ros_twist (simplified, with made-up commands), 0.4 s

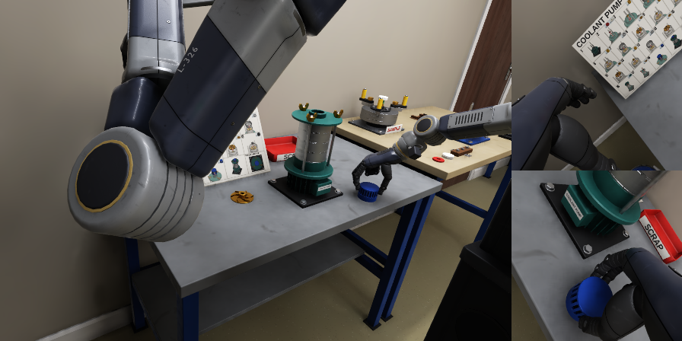R 419 -294 36, 0 0 -100, 77 64 0, 49, tips 15 15 124, 24 79 125, 5 79 125, -10 43 56, -22 42 51. L 383 329 336, 0 0 -100, -100 0 0, 96, tips 15 12 123, 21 -106 124, 4 -106 125, -13 -107 122, -28 -104 102. Base. Camera -222 424 491, 80 -40 -43, -41 -91 8

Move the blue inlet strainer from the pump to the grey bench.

right_twist: {linear: {x: 0.000, y: 0.000, z: 0.000}, angular: {x: 0.00, y: 0.00, z: 0.00}}
right_gripper: {position: 0.053}
right_thumb: {thumb_x: -0.010, thumb_y: -0.116, thumb_z: 0.038}
right_index: {index_x: 0.007, index_y: 0.064, index_z: 0.013}
right_middle: {middle_x: 0.000, middle_y: 0.065, middle_z: 0.020}
right_ring: {ring_x: 0.000, ring_y: 0.000, ring_z: 0.000}
right_little: {little_x: 0.000, little_y: 0.000, little_z: 0.000}
left_twist: {linear: {x: 0.000, y: 0.000, z: 0.000}, angular: {x: 0.00, y: 0.00, z: 0.00}}
left_gripper: {position: 0.096}
left_thumb: {thumb_x: 0.000, thumb_y: 0.000, thumb_z: 0.000}
left_index: {index_x: 0.000, index_y: 0.000, index_z: 0.000}
left_middle: {middle_x: 0.000, middle_y: 0.000, middle_z: 0.000}
left_ring: {ring_x: 0.000, ring_y: 0.000, ring_z: 0.000}
left_little: {little_x: 0.000, little_y: 0.000, little_z: 0.000}
cmd_vel: {linear: {x: 0.000, y: 0.000}, angular: {z: 0.000}}
